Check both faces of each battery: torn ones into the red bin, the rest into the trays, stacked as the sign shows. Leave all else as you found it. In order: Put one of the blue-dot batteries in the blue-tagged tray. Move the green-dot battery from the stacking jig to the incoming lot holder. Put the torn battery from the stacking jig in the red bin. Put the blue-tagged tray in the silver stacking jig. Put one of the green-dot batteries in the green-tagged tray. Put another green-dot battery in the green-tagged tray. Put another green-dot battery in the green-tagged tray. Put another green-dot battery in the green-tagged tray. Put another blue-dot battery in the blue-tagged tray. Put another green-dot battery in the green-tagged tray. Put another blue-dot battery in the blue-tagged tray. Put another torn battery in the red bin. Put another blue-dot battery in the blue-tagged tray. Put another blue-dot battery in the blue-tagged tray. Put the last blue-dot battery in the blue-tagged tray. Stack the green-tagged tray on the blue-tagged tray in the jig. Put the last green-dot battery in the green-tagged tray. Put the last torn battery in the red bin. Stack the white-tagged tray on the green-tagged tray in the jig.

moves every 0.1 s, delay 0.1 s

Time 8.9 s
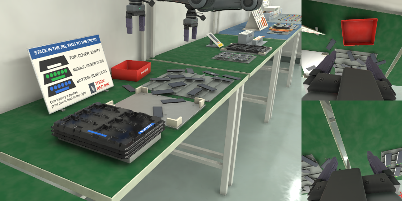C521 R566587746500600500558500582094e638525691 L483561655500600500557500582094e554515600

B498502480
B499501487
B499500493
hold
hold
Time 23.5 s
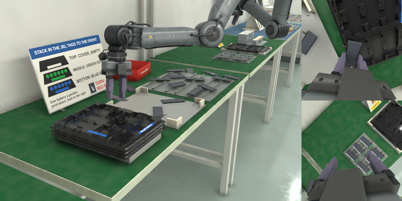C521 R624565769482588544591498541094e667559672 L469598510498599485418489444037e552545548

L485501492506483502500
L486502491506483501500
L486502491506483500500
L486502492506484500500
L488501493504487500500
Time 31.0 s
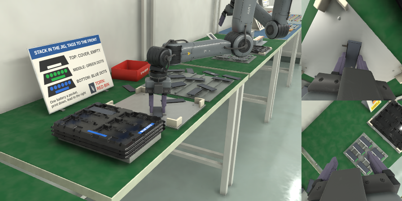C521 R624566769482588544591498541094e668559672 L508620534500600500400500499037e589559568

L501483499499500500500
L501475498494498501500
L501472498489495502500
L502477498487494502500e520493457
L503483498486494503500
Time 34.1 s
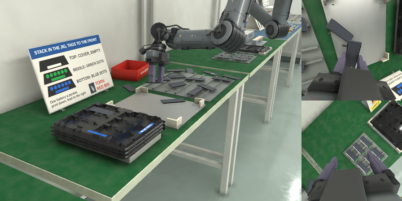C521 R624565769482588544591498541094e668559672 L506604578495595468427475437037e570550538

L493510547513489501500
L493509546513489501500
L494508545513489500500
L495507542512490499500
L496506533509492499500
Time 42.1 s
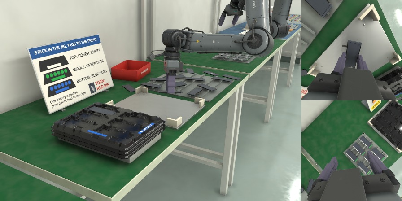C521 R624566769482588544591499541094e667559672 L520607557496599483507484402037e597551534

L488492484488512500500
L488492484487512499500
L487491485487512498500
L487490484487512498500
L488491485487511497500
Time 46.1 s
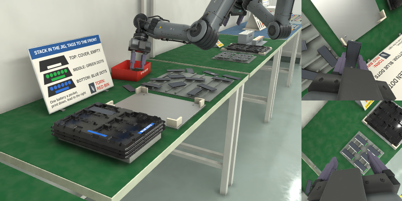C521 R630565768484588545593498537094e670559669 L484596606490593465404482481037e551549560

L490502550508515493500
L490501551509515494500
L490502551509514494500
L489502550509514494500
L489503550509515495500
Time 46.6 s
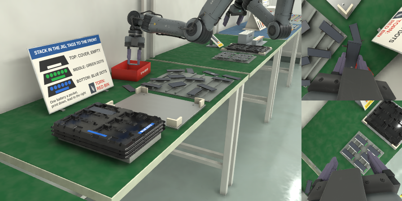C521 R631565768484588545593498537094e670559669 L479597634495598483400496507037e550547585

L490505550509515496500
L490507548509514496500
L491509544508513497500
L493510533506510499500
L496509520504506499500
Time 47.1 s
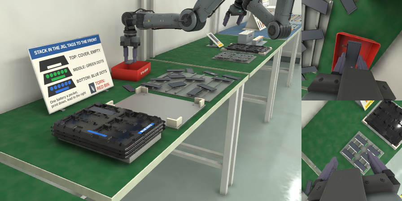C521 R630565769484588545593498537094e670559669 L474601659500600498405500532037e546538605

L498506509502503499500
L499502502501501500500
hold
hold
L500500500
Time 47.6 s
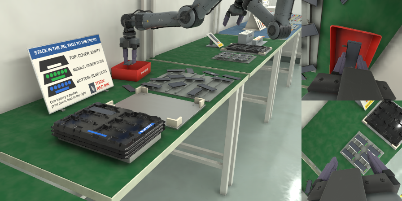C521 R631566768484588545593498537094e669559669 L474603661500600500406500535037e545536607

L499500500
hold
hold
L500508500
L500517500
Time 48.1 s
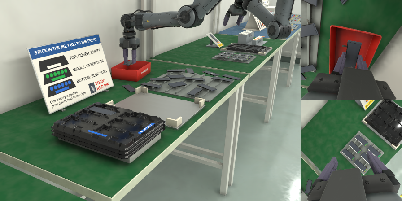C521 R631566768484588545593499537094e669559669 L473604661500600500406500535037e545536608

L500524501
L500526501
L499523501
L499519501
L499514500
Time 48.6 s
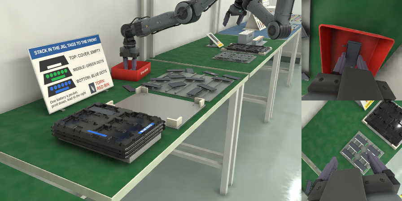C521 R631566768484588545593498537094e669559669 L473616662501600500406501535037e542532610

L500510500
hold
L500501500500500500510
L500501500500500500507
hold
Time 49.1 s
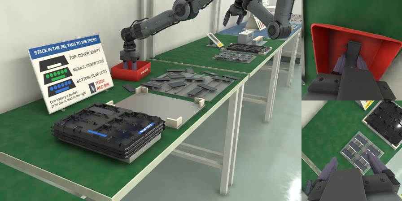C521 R631566768484588545593498537094e669559669 L473620662500600500406500535037e540529612

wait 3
L500500500
hold
hold
L500491500
L500479500
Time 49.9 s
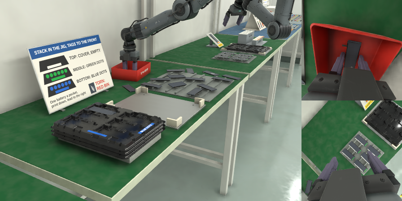C521 R631565768484588545593498537094e669559669 L473620662500600500406500535044e539528612

L500467500
L500459497500500500482
L499467480499500501500
L499481461499501501500
L499492449498502500500
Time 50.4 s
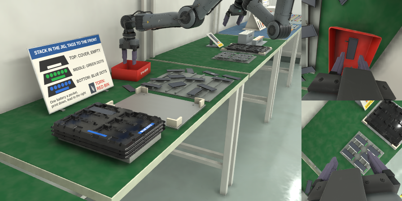C521 R630565769484588545593499537094e669559669 L473603659499600500406499535037e546538605

L499497447498502500500
L498499447
L498500447498501500500
L498499446498502501500
L498499447498502501500
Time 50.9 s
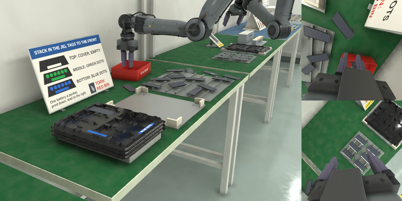C521 R631565768484588545593499537094e669559669 L472600630499600497407500537026e552548588

L499499447
L499499447499501500500
L498499448498502501500
L498499448
L498499447498501501500
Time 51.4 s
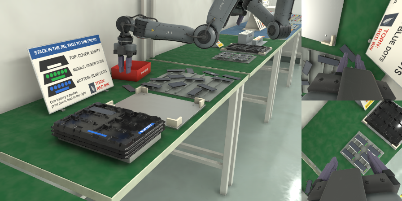C521 R631566768484588545593499537094e669559669 L471599597496600495409499541026e559553573

L499499447e508503487
L499499448498502500500
L499499448498502500500
L498499447498501501500
L498499448499501501500
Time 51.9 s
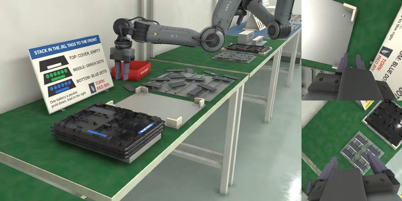C521 R631565768484588545593499537094e669559669 L470599570496600492410499543026e562554567

L499498448499502501500
L499498447498502500500
L499499447498501500500
L498499447498501501500
L498499448498501501500
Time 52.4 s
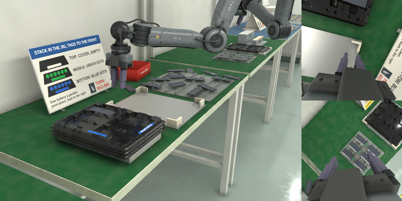C521 R631566768484588545593499537094e669559669 L469598538494599490411499546026e561553558

L498498448498501501500
L498498448498502501500
L499498447
L499498447498501500500
L498498448498502501500
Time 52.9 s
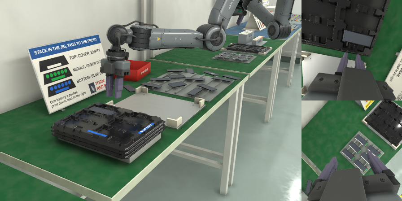C521 R631565768484588545593499537094e669559669 L468597508492599487412499548026e555548547

L499499448498501501500
L499499451498501501500
L499498461
L499499473499501500500
L500500486
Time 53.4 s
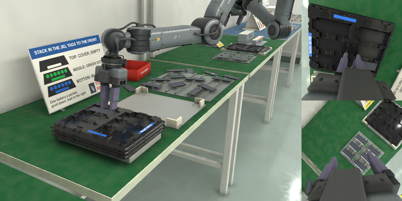C521 R630566768484588544593499537094e669559669 L467597483491598485414500550026e549540536

L500500495
L500500499
hold
hold
L500507499500500500497
